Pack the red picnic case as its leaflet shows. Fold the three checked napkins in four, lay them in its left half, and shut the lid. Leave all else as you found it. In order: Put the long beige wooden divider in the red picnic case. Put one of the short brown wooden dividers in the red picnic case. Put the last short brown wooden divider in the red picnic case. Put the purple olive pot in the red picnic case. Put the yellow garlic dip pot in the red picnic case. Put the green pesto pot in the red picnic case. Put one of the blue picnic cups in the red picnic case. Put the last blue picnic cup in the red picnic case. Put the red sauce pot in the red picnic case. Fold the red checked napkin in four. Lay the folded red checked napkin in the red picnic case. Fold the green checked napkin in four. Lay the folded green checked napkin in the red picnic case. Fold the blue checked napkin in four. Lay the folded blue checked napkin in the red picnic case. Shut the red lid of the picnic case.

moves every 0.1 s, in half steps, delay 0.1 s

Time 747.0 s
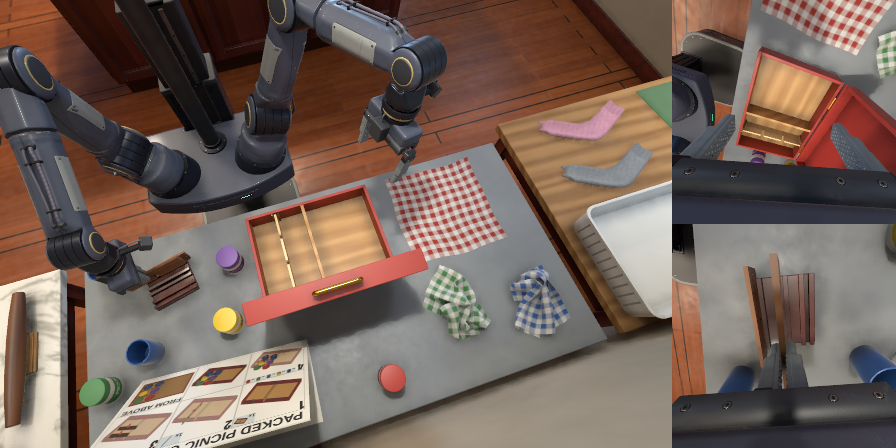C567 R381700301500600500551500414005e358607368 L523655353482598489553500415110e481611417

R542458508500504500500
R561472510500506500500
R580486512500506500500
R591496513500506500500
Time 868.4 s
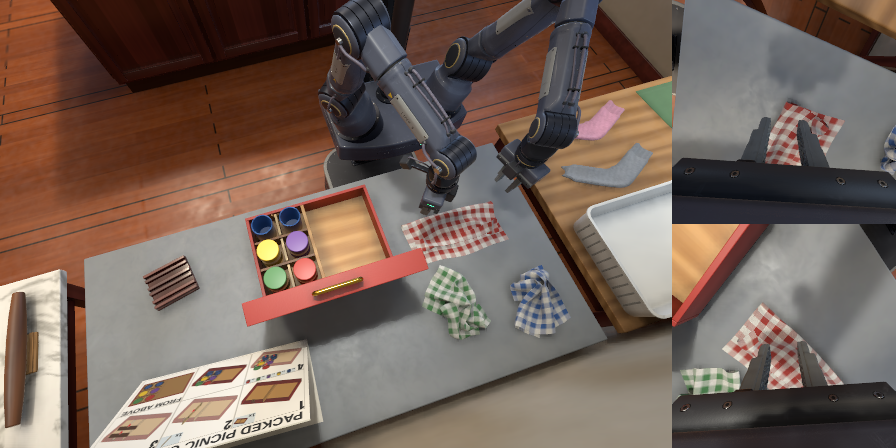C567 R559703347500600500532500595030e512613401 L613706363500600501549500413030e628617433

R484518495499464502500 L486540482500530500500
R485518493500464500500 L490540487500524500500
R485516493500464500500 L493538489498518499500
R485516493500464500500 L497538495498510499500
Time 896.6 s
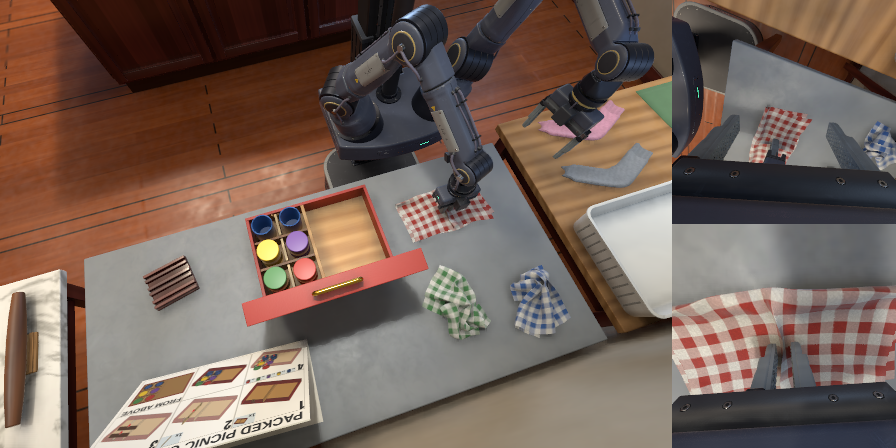C567 R580730357500600499595500531015e542621405 L630680383484598494553504415099e628610463

hold
R498506503500500500495
hold
R496504502
hold
R498504503502500501497
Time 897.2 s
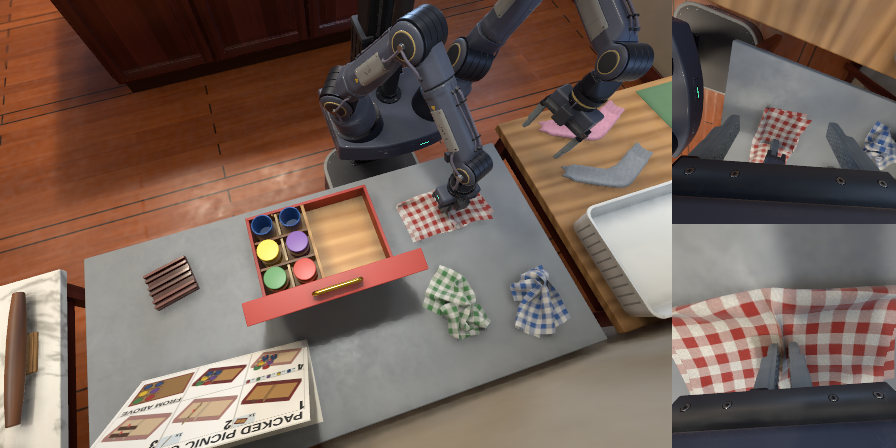C567 R580730357500600499595500531010e542621405 L630680383484598494553504415099e628610463

hold
hold
hold
R498504503500500500495
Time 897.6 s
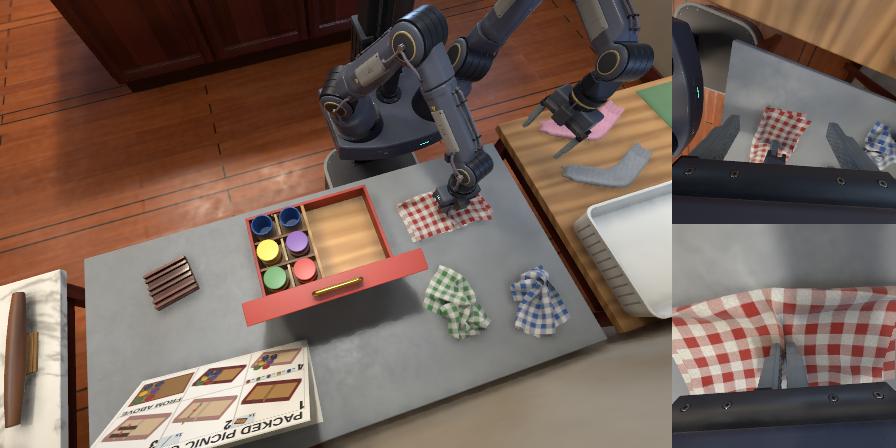C567 R580730357500600500595500531005e542621404 L630680383484598494553504415099e628610463

hold
R498506503
hold
R498504503
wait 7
R498502503
R498498503
R498492503
R497486500
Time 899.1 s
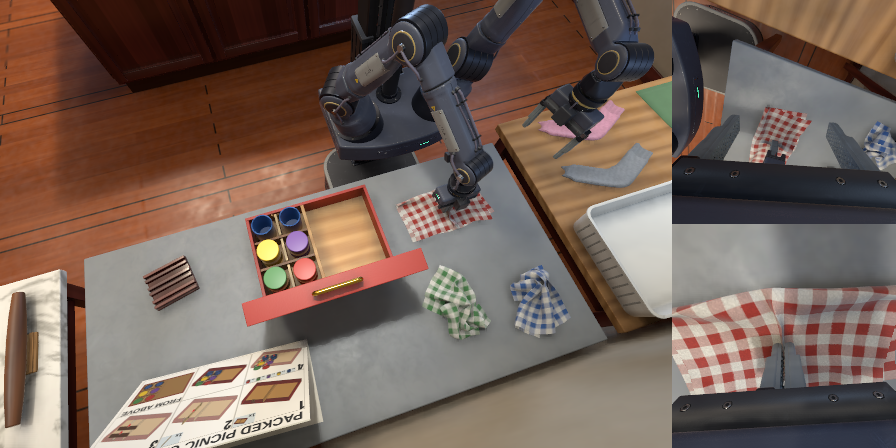C567 R580729358500600500595500531002e541621405 L630680383484598494553504415099e628610463

R497478500
R499474502501500498500
R499472502
R497474500
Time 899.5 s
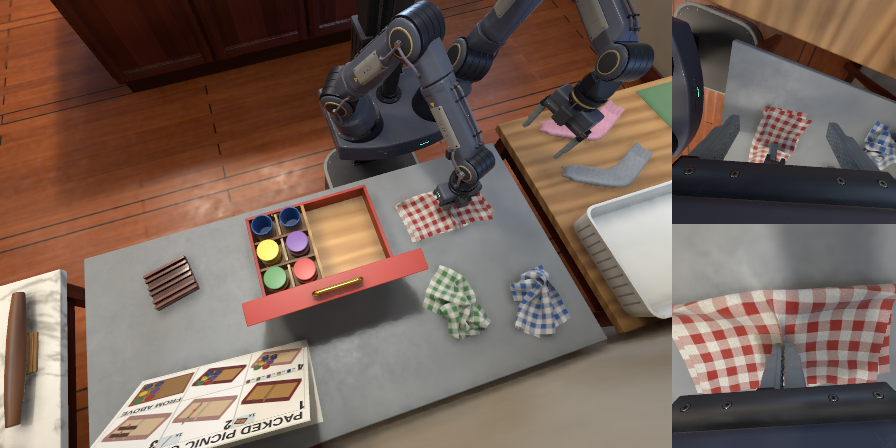C567 R580725358500600500595500531002e539619406 L630680383484598494553504415099e628610463

R497476500
R499480502
R499486502
R499490502
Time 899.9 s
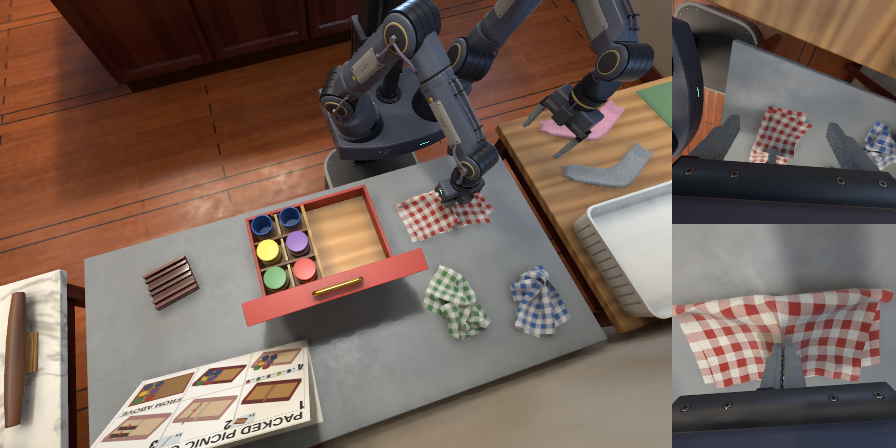C567 R580720358500600500595500531002e537618407 L630680383484598494553504415099e628610463

hold
hold
hold
R499502502
R499504502
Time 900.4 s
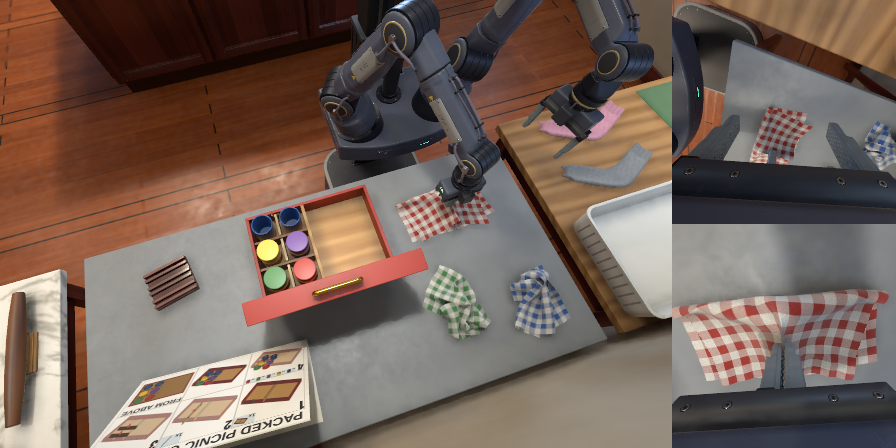C567 R580720358500600500595500531002e537618407 L630680383484598494553504415099e628610463

R499508502
R499512502
R499518502
R498520503
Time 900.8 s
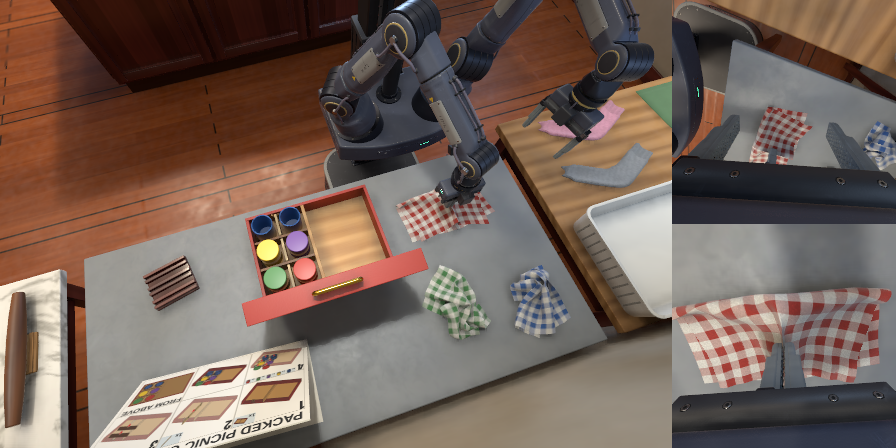C567 R580722358500600500595500531002e538618406 L630680383484598494553504415099e628610463

R496522502
R497520500
R499518502
R499514502
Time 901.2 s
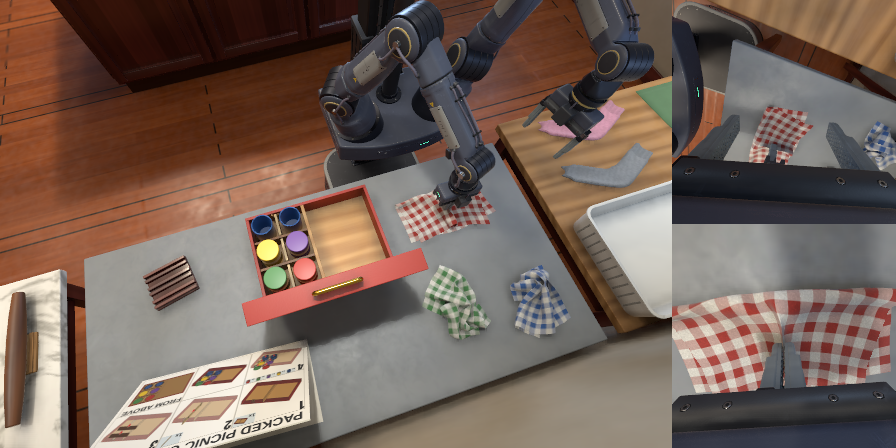C567 R580727358500600500595500531002e540620405 L630680383484598494553504415099e628610463

R499510502
R497506500
hold
R499500502
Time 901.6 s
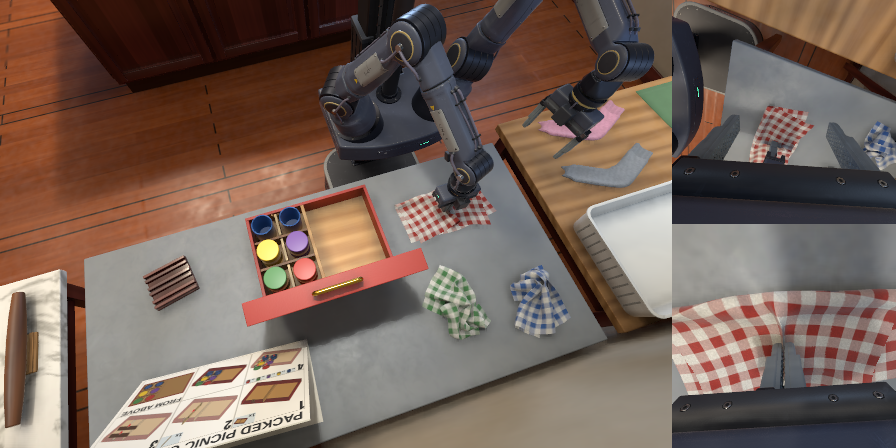C567 R580729358500600500595500531002e541620404 L630680383484598494553504415099e628610463

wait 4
R497500500
R497502500
R499502502
R499502502
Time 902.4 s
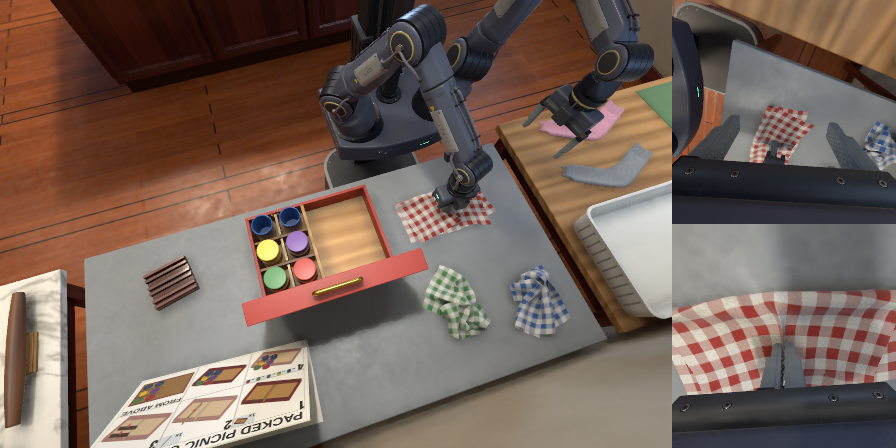C567 R580729358500600500595500531002e541621404 L630680383484598494553504415099e628610463

R499502502500500500510
R499502502500500500508
hold
hold
hold
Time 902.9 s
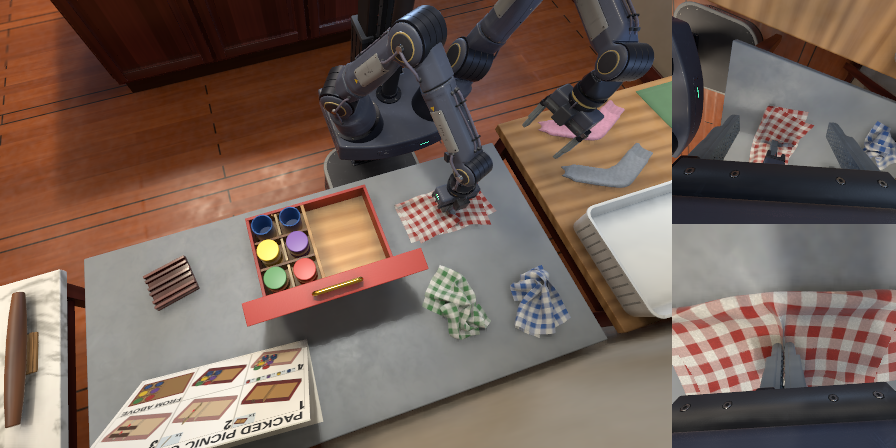C567 R580730358500600500595500531010e541621404 L630680383484598494553504415099e628610463

R497498500
R496496502500500500508
hold
R499500502
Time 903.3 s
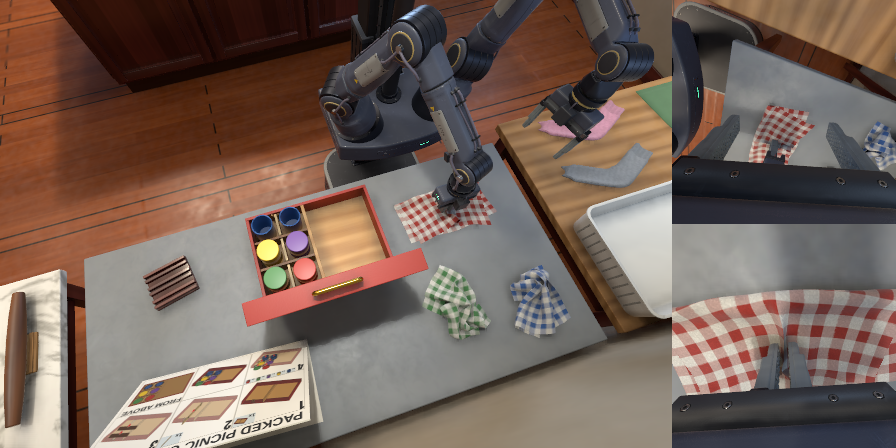C567 R580729358500600500595500531012e541621404 L630680383484598494553504415099e628610463

R499502502
R499502502500500500508
R499502502
R499502502500500500508
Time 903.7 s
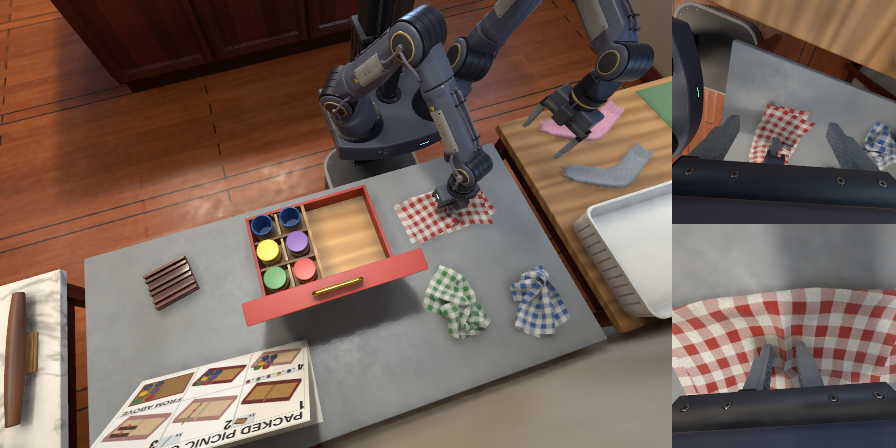C567 R580730358500600500595500531025e541621404 L630680383484598494553504415099e628610463

hold
R496502502500500500508
hold
R496502502500500500508
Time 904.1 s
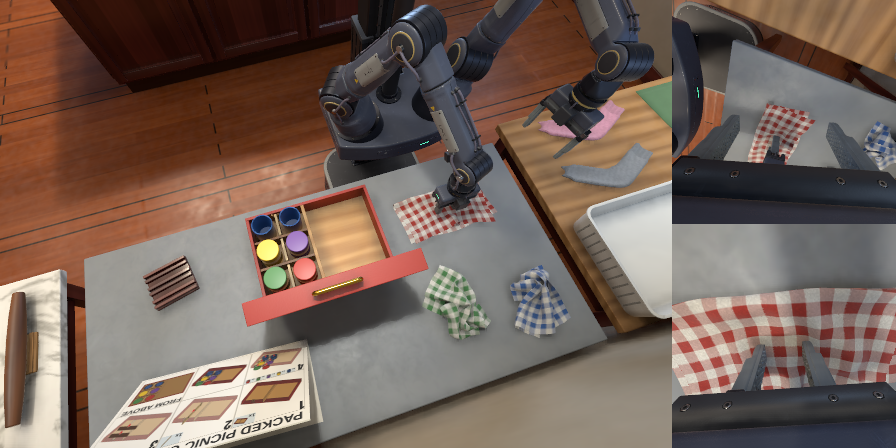C567 R580730358500600500595500531041e541621404 L630680383484598494553504415099e628610463

hold
R498502503500500500509
hold
R496502502500500500508
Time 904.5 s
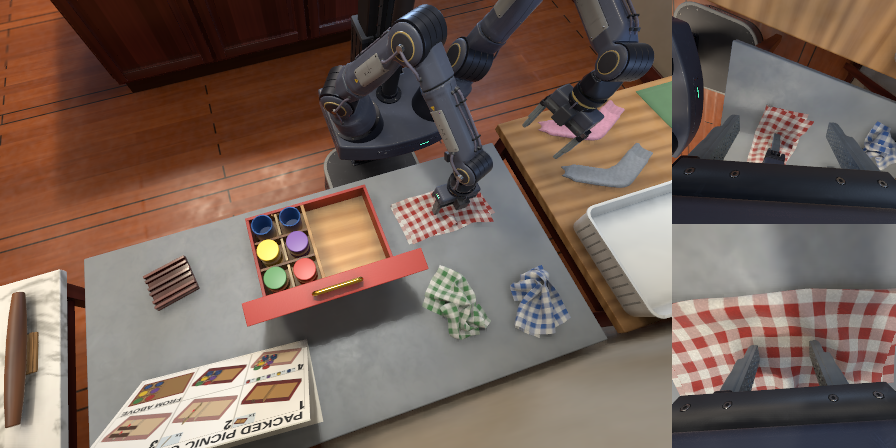C567 R580730358500600500595500531057e541621404 L630680383484598494553504415099e628610463

hold
R496500502500500500508
hold
R496502502500500500508
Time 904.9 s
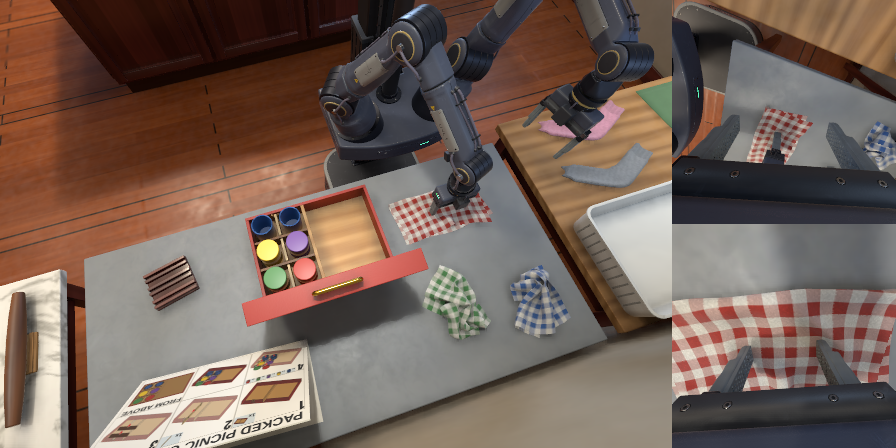C567 R580730358500600500595500531073e541621404 L630680383484598494553504415099e628610463

hold
R499502502500500500508
hold
R496502502500500500509
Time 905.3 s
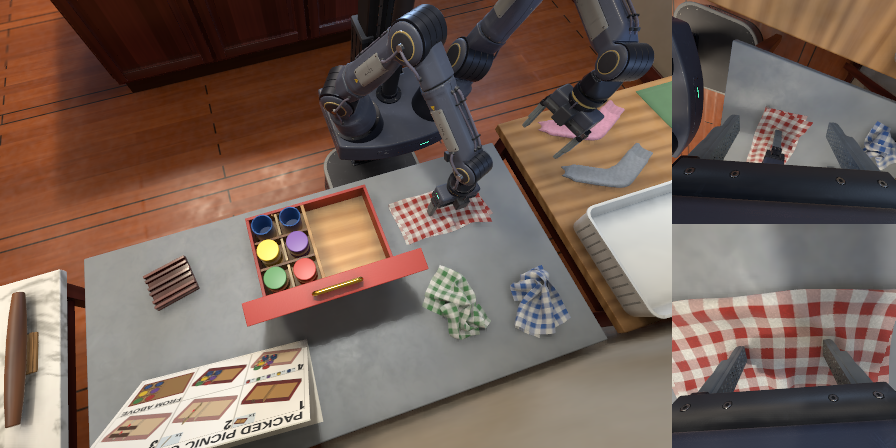C567 R580730358500600500595500531088e541621404 L630680383484598494553504415099e628610463

R496500502
R498502503500500500508
hold
hold
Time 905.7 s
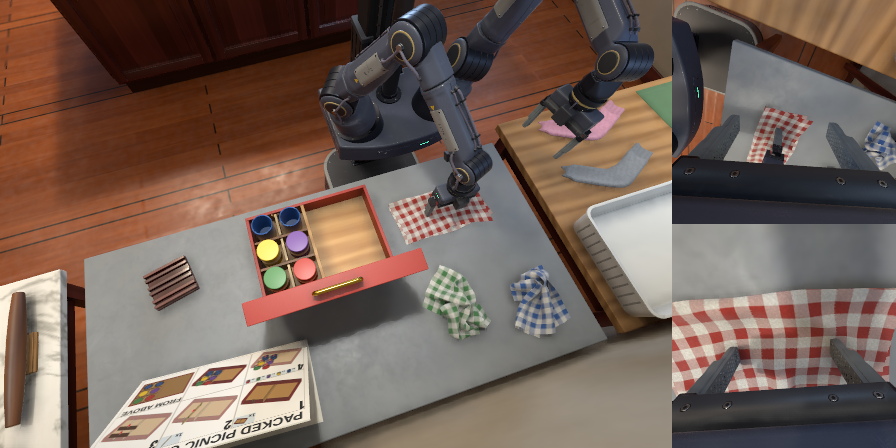C567 R580730358500600500595500531104e541620405 L630680383484598494553504415099e628610463

hold
hold
R499500502
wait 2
R496494502
R496486502
R497474500
R496464499500498500500
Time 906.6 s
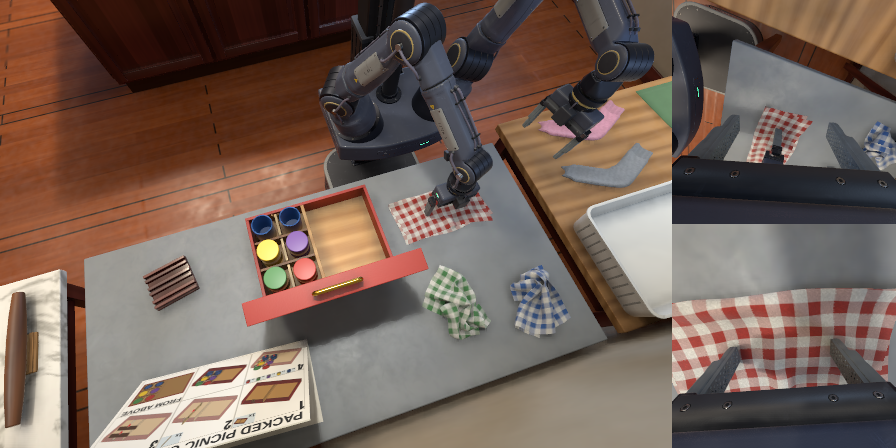C567 R580728359500600500595500531104e540619405 L630680383484598494553504415099e628610463

R487452500500496500500 L496500502500498500500
R474442500500492500500 L493502499500496500460
R460436499500488500500 L482504494501490498460
R448432498500484500500 L471508488501486498460
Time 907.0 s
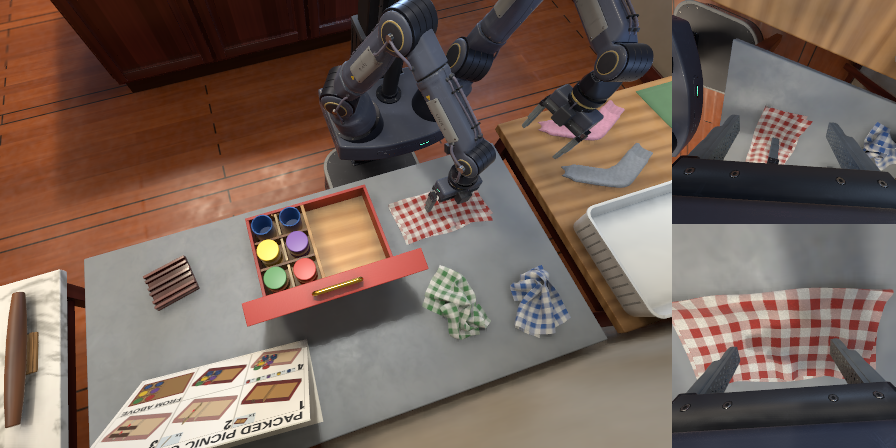C567 R576717358500600500593500535104e531615408 L629680382484598494555504417099e628610462

R440432499500482500500 L458512482502478497500
R433432498500482500500 L448518479502470497460
R427438499500480500500 L439520477504468495460
R423444501500476500500 L436522475504466495470
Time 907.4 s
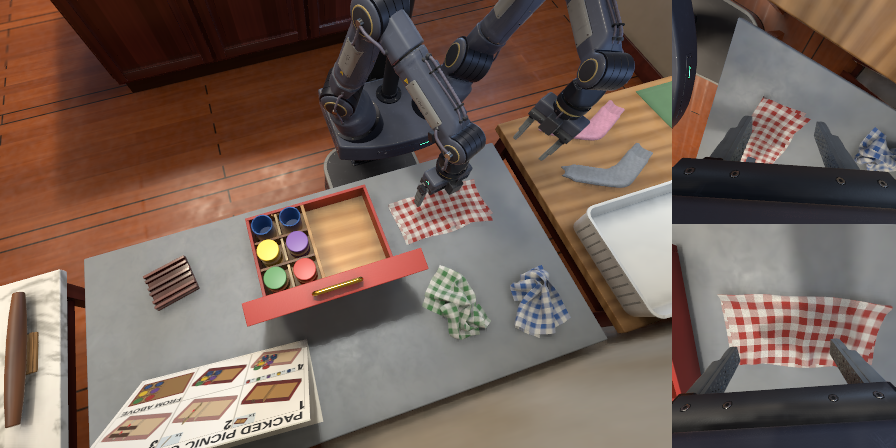C567 R563702357500600500588500548104e515609412 L620684378487599494569505428059e627610458

R420456501502474501500 L435522472505464497500
R415464502502472501500 L435522472504464498500
R409474502500472500500 L437522473502464497500
R407478505500470500500 L437522476504464495500
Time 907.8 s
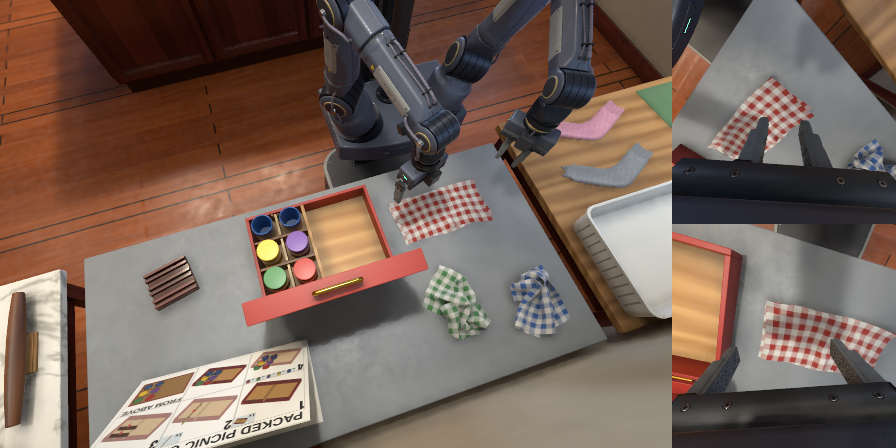C567 R545693357501600500576499565104e498608416 L606689372492600495586504449034e624610449

R405482507500470500500 L437522473505464497500
R405482504499470502500 L437522473505464497500
R402482505500468503500 L436522475502464497500
R407482505502470501500 L439522475502466497500e452506454
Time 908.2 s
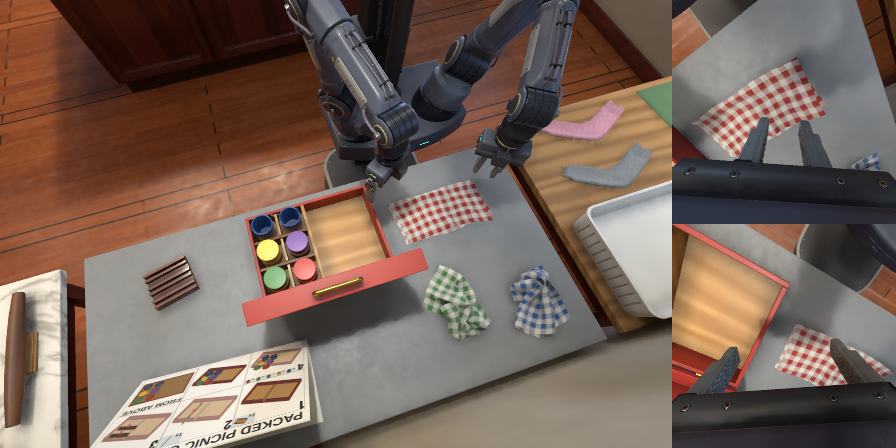C567 R525689358501600500560500580104e483609422 L593694366496600497596503474034e616611438

R407482505500470500500 L437524473504466498500
R409482505499470502500 L436524475502466497500
R419484505499474502500 L437526476502468497500
R435486505500478500500 L440526476502472497500
